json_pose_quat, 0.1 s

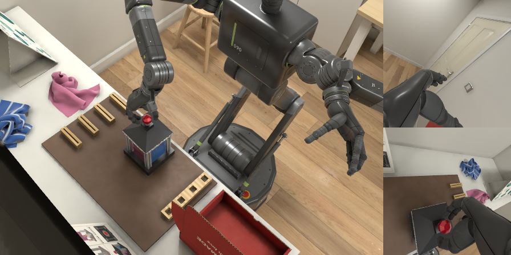R 471 -81 1045, -20 22 -96, 64 -71 -29, 46, tips 15 16 124, 23 78 126, 6 77 125, -9 40 66, -21 39 60. L 366 461 1373, 98 11 -19, 12 -99 4, 96, tips 15 12 123, 21 -106 124, 4 -106 125, -13 -107 122, -28 -104 102. Base. Camera 969 537 2205, -42 -35 -84, -70 71 5
{"right": {"position": [0.471, -0.081, 1.045], "rotation": [0.138, -0.923, -0.356, 0.054], "gripper": 0.046, "thumb": [0.015, 0.016, 0.124], "index": [0.023, 0.078, 0.126], "middle": [0.006, 0.077, 0.125], "ring": [-0.009, 0.040, 0.066], "little": [-0.021, 0.039, 0.060]}, "left": {"position": [0.366, 0.461, 1.373], "rotation": [0.024, -0.768, -0.061, -0.637], "gripper": 0.096, "thumb": [0.015, 0.012, 0.123], "index": [0.021, -0.106, 0.124], "middle": [0.004, -0.106, 0.125], "ring": [-0.013, -0.107, 0.122], "little": [-0.028, -0.104, 0.102]}, "base": [0.000, 0.000, 0.000]}

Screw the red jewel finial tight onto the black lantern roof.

{"right": {"position": [0.471, -0.079, 1.046], "rotation": [0.109, -0.798, -0.587, 0.080], "gripper": 0.047, "thumb": [0.014, 0.016, 0.124], "ring": [-0.010, 0.040, 0.067]}, "left": {"rotation": [0.025, -0.768, -0.061, -0.637]}}
